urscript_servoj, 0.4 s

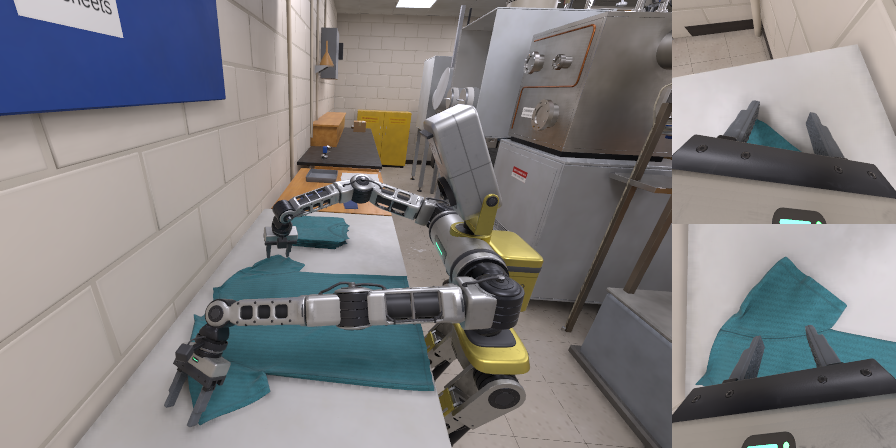R joints 106 16 -119 57 -85 79 -74, 622 -209 937, 21 -30 -93, -92 -39 -8, 59. L joints 86 6 -123 10 -96 67 -103, 692 354 874, 29 56 -78, 89 -46 0, 66. Torso joints 356. Base. Camera 365 760 1501, 4 -91 -41, -100 -6 4
servoj([1.8451, 0.2862, -2.0820, 0.9876, -1.4834, 1.3827, -1.2952]) # right
rq_move(119) # right
servoj([1.4953, 0.1016, -2.1545, 0.1806, -1.6683, 1.1709, -1.8008]) # left
rq_move(101) # left
set_torso([0.356])
set_base([0.000, 0.000, 0.0000])

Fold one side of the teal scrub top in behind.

servoj([1.8348, 0.2923, -2.0761, 0.9740, -1.4726, 1.4061, -1.4640]) # right
servoj([1.5279, 0.0986, -2.1415, 0.1486, -1.6591, 1.1964, -1.8554]) # left
